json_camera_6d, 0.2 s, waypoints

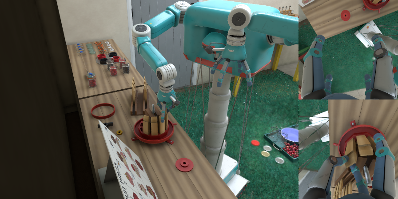R 82 50 1197, 4 77 64, -96 -14 22, 2, tips 0 -7 122, 76 0 121, 0 8 123, -76 0 122. L 295 -82 899, 3 85 52, -70 -35 61, 126, tips 0 73 123, 73 0 123, 0 -73 123, -73 0 123. Base. Camera 1664, -3 -85 -53
{"right": {"position": [0.082, 0.050, 1.197], "rotation": [-0.262, 0.627, -0.733, -0.964, -0.140, 0.225], "gripper": 0.002, "thumb": [0.000, -0.007, 0.122], "index": [0.076, 0.000, 0.121], "middle": [0.000, 0.008, 0.123], "ring": [-0.076, 0.000, 0.122]}, "left": {"position": [0.295, -0.082, 0.899], "rotation": [-0.709, 0.388, -0.590, -0.705, -0.354, 0.615], "gripper": 0.126, "thumb": [0.000, 0.073, 0.123], "index": [0.073, 0.000, 0.123], "middle": [0.000, -0.073, 0.123], "ring": [-0.073, 0.000, 0.123]}, "base": [0.000, 0.000, 0.000]}

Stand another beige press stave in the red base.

{"right": {"position": [0.082, 0.059, 1.204], "rotation": [-0.262, 0.628, -0.733, -0.964, -0.139, 0.226], "gripper": 0.000, "thumb": [0.000, -0.001, 0.119], "index": [0.075, 0.000, 0.121], "middle": [0.000, -0.002, 0.117], "ring": [-0.076, 0.000, 0.122]}, "left": {"position": [0.295, -0.082, 0.899], "rotation": [-0.709, 0.388, -0.590, -0.705, -0.353, 0.615], "gripper": 0.126, "thumb": [0.000, 0.073, 0.123], "index": [0.073, 0.000, 0.123], "middle": [0.000, -0.073, 0.123], "ring": [-0.073, 0.000, 0.123]}, "base": [0.000, 0.000, 0.000]}
